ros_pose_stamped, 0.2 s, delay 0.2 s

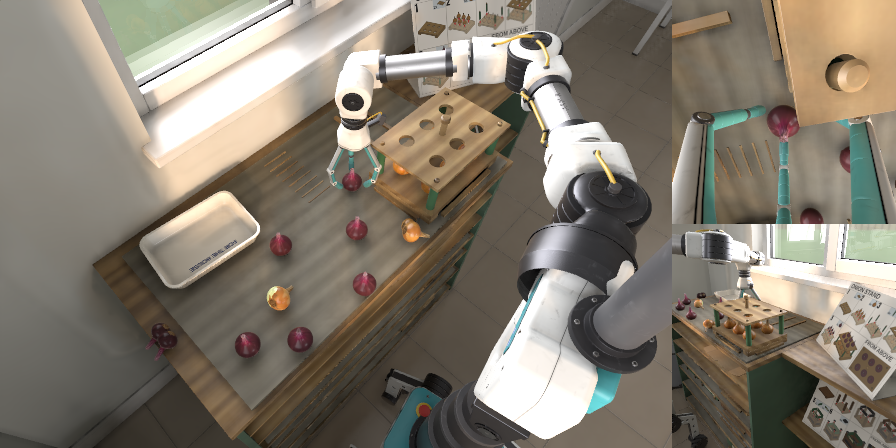R 536 -348 42, 0 0 -100, -61 79 0, 63, tips 0 -38 199, 33 19 199, -33 19 199. Base. Camera 136 308 969, 32 -46 -83, -83 -56 -1
pose: {position: {x: 0.5356, y: -0.3478, z: 0.0423}, orientation: {x: 0.321, y: -0.947, z: -0.001, w: 0.002}}
gripper: {position: 0.0635}
thumb: {thumb_x: 0.0000, thumb_y: -0.0385, thumb_z: 0.1990}
index: {index_x: 0.0328, index_y: 0.0187, index_z: 0.1991}
middle: {middle_x: -0.0332, middle_y: 0.0191, middle_z: 0.1992}
base: {forward: 0.0000, left: 0.0000, turn_left: 0.000}

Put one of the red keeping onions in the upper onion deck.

pose: {position: {x: 0.5354, y: -0.3479, z: 0.0375}, orientation: {x: 0.321, y: -0.947, z: -0.001, w: 0.001}}
gripper: {position: 0.0642}
thumb: {thumb_x: 0.0000, thumb_y: -0.0366, thumb_z: 0.1990}
index: {index_x: 0.0314, index_y: 0.0182, index_z: 0.1992}
middle: {middle_x: -0.0317, middle_y: 0.0183, middle_z: 0.1992}
base: {forward: 0.0001, left: -0.0001, turn_left: 0.000}
